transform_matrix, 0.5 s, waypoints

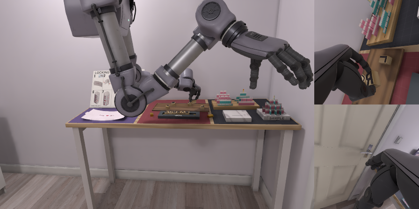R 464 -353 354, 32 -3 -95, 60 -76 23, 96, tips 15 -12 123, 26 105 124, 5 106 125, -16 106 122, -40 102 103. L 417 483 83, -16 31 -94, -76 -65 -9, 17, tips 15 -24 124, 22 -66 125, 5 -45 63, -12 -43 56, -28 -40 51. Base. Camera 178 -827 462, 0 96 -29, 100 -2 -6
right matrix: 0.728 0.604 0.323 0.464 0.645 -0.764 -0.025 -0.353 0.232 0.227 -0.946 0.354; gripper: 0.096; thumb: 0.015 -0.012 0.123; index: 0.026 0.105 0.124; middle: 0.005 0.106 0.125; ring: -0.016 0.106 0.122; little: -0.040 0.102 0.103
left matrix: 0.636 -0.756 -0.157 0.417 -0.695 -0.649 0.310 0.483 -0.336 -0.088 -0.938 0.083; gripper: 0.017; thumb: 0.015 -0.024 0.124; index: 0.022 -0.066 0.125; middle: 0.005 -0.045 0.063; ring: -0.012 -0.043 0.056; little: -0.028 -0.040 0.051
base: 0.000 0.000 0.000

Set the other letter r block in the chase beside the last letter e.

right matrix: 0.729 0.603 0.324 0.464 0.644 -0.764 -0.026 -0.353 0.232 0.227 -0.946 0.354
left matrix: 0.013 -0.996 0.094 0.410 -0.945 0.018 0.326 0.451 -0.327 -0.093 -0.941 0.081; gripper: 0.002; thumb: 0.018 -0.040 0.120; index: 0.021 -0.051 0.120; middle: 0.005 -0.044 0.063; ring: -0.012 -0.042 0.056
